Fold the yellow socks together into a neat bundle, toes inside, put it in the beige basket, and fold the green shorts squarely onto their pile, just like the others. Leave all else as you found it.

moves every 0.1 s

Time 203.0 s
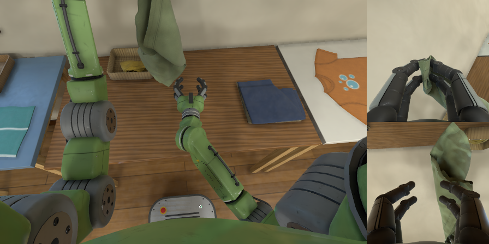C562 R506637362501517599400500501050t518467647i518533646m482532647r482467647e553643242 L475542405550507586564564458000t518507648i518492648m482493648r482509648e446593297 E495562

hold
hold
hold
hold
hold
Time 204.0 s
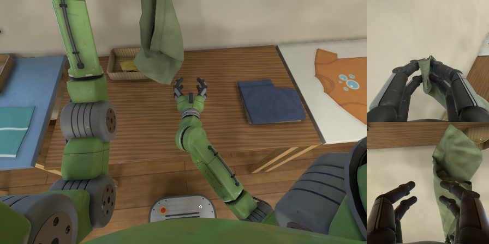C562 R506637362501517599400500501050t518467647i518533646m482532647r482467647e553643242 L475542405550507586564564458000t518507648i518492648m482493648r482509648e446593297 E495562

hold
hold
hold
hold
hold
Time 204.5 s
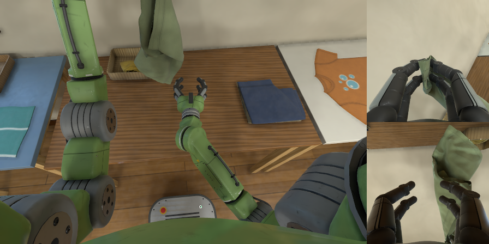C562 R506637362501517599400500501050t518467647i518533646m482532647r482467647e553643242 L475542405550507586564564458000t518507648i518492648m482493648r482509648e446593297 E495562

hold
hold
hold
hold
hold
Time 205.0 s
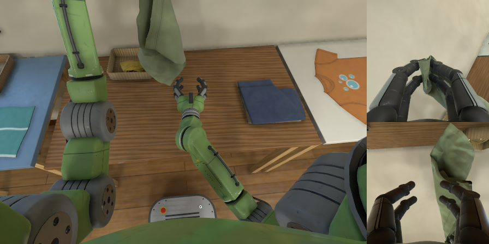C562 R506637362501517599400500501050t518467647i518533646m482532647r482467647e553643242 L475542405550507586564564458000t518507648i518492648m482493648r482509648e446593297 E495562

hold
hold
hold
hold
hold
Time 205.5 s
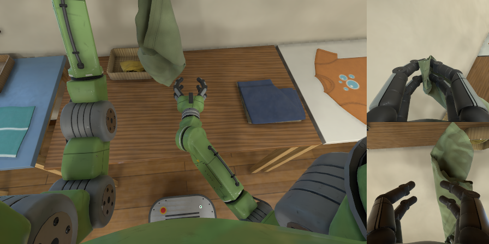C562 R506637362501517599400500501050t518467647i518533646m482532647r482467647e553643242 L475542405550507586564564458000t518507648i518492648m482493648r482509648e446593297 E495562

hold
hold
hold
L501498498
hold
